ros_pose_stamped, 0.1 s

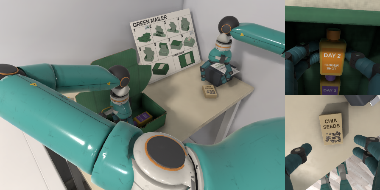R 601 -160 92, -1 0 -100, -25 -97 0, 70, tips 0 -44 145, 12 43 147, -12 43 147. L 436 265 24, 0 0 -100, 89 46 0, 37, tips 0 27 145, 12 -27 146, -12 -27 146. Base. Camera -85 291 617, 76 -15 -64, -18 -98 2
right_pose: {position: {x: 0.6009, y: -0.1600, z: 0.0920}, orientation: {x: -0.992, y: 0.125, z: 0.003, w: 0.001}}
right_gripper: {position: 0.0697}
right_thumb: {thumb_x: 0.0000, thumb_y: -0.0440, thumb_z: 0.1453}
right_index: {index_x: 0.0115, index_y: 0.0429, index_z: 0.1465}
right_middle: {middle_x: -0.0115, middle_y: 0.0426, middle_z: 0.1467}
left_pose: {position: {x: 0.4364, y: 0.2648, z: 0.0243}, orientation: {x: 0.518, y: 0.856, z: 0.000, w: 0.002}}
left_gripper: {position: 0.0368}
left_thumb: {thumb_x: 0.0000, thumb_y: 0.0271, thumb_z: 0.1449}
left_index: {index_x: 0.0115, index_y: -0.0269, index_z: 0.1464}
left_middle: {middle_x: -0.0115, middle_y: -0.0269, middle_z: 0.1463}
base: {forward: 0.0000, left: 0.0000, turn_left: 0.000}

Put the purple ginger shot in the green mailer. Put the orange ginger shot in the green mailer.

right_pose: {position: {x: 0.6074, y: -0.1628, z: 0.0895}, orientation: {x: -0.996, y: 0.094, z: -0.002, w: 0.001}}
right_gripper: {position: 0.0698}
right_thumb: {thumb_x: 0.0000, thumb_y: -0.0443, thumb_z: 0.1453}
right_index: {index_x: 0.0115, index_y: 0.0433, index_z: 0.1465}
right_middle: {middle_x: -0.0115, middle_y: 0.0430, middle_z: 0.1467}
left_pose: {position: {x: 0.4360, y: 0.2652, z: 0.0229}, orientation: {x: 0.518, y: 0.856, z: -0.001, w: 0.001}}
left_gripper: {position: 0.0222}
left_thumb: {thumb_x: 0.0000, thumb_y: 0.0149, thumb_z: 0.1416}
left_index: {index_x: 0.0115, index_y: -0.0167, index_z: 0.1442}
left_middle: {middle_x: -0.0115, middle_y: -0.0160, middle_z: 0.1435}
